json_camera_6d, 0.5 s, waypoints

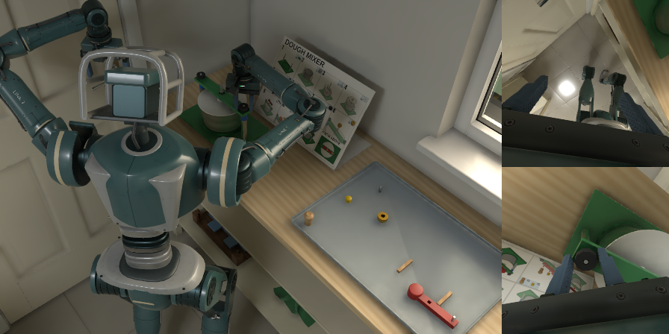R -23 -205 1875, 0 68 73, -99 -10 10, 39. L -429 -280 1682, 1 69 73, 98 12 -13, 110. Base. Camera 2203, -1 -69 -73
{"right": {"position": [-0.023, -0.205, 1.875], "rotation": [-0.142, 0.726, -0.673, -0.990, -0.102, 0.099], "gripper": 0.039}, "left": {"position": [-0.429, -0.280, 1.682], "rotation": [0.175, -0.716, 0.676, 0.985, 0.122, -0.125], "gripper": 0.110}, "base": [0.000, 0.000, 0.000]}

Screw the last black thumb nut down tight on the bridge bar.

{"right": {"position": [-0.023, -0.204, 1.875], "rotation": [-0.125, 0.727, -0.675, -0.992, -0.089, 0.087], "gripper": 0.000}, "left": {"position": [-0.429, -0.280, 1.682], "rotation": [0.175, -0.716, 0.676, 0.985, 0.122, -0.125], "gripper": 0.110}, "base": [0.000, 0.000, 0.000]}
